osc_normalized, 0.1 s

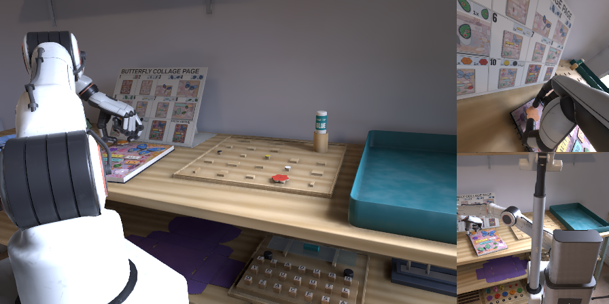R 494 607 25, 0 0 -100, 82 -57 0, 18, tips 24 38 155, 25 92 157, 9 64 89, -15 61 80, -31 59 73. Base. Camera -88 -465 353, 69 66 -31, 68 -73 -4

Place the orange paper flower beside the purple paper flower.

[-0.002, -0.001, -0.013, -0.003, -0.006, 0.000, 0.96, 0.000, 0.000, 0.000, 0.000, 0.000, 0.000, 0.000, 0.000, 0.000, 0.000, 0.000, 0.000, 0.000, 0.000, 0.000, 0.000, 0.000, 0.000]
